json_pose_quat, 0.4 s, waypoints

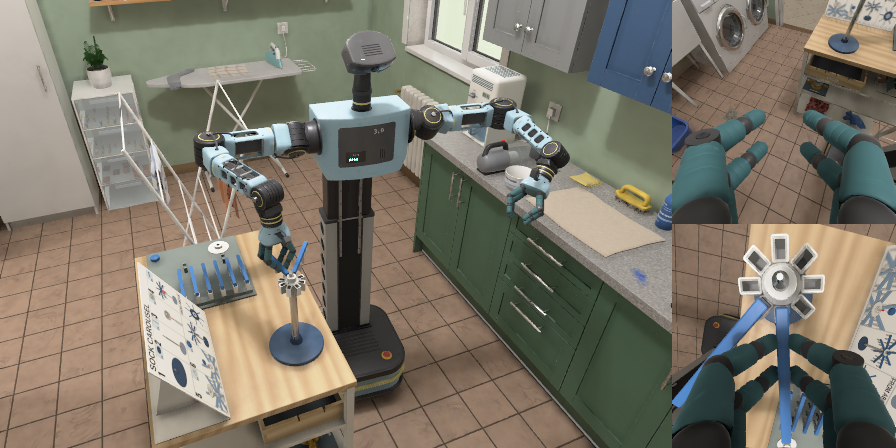R 431 -367 273, 12 4 -99, 31 -95 0, 5, tips 19 -12 130, 19 10 130, -19 11 130, -19 -11 131. L 477 368 330, 38 -67 -64, -87 -49 0, 34, tips 18 25 131, 19 -25 131, -19 -25 131, -19 25 131. Base. Camera 1506 -496 1155, -79 22 -57, 27 96 -1
{"right": {"position": [0.431, -0.367, 0.273], "rotation": [0.011, -0.985, -0.158, -0.062], "gripper": 0.005, "thumb": [0.019, -0.012, 0.130], "index": [0.019, 0.010, 0.130], "middle": [-0.019, 0.011, 0.130], "ring": [-0.019, -0.011, 0.131]}, "left": {"position": [0.477, 0.368, 0.330], "rotation": [0.213, 0.783, -0.457, 0.364], "gripper": 0.034, "thumb": [0.018, 0.025, 0.131], "index": [0.019, -0.025, 0.131], "middle": [-0.019, -0.025, 0.131], "ring": [-0.019, 0.025, 0.131]}, "base": [0.000, 0.000, 0.000]}

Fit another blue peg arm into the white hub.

{"right": {"position": [0.427, -0.352, 0.274], "rotation": [0.002, -0.997, -0.040, -0.060], "gripper": 0.000, "thumb": [0.019, 0.008, 0.120], "index": [0.019, -0.021, 0.110], "middle": [-0.019, -0.021, 0.110], "ring": [-0.019, 0.022, 0.109]}, "left": {"middle": [-0.019, -0.024, 0.131]}}
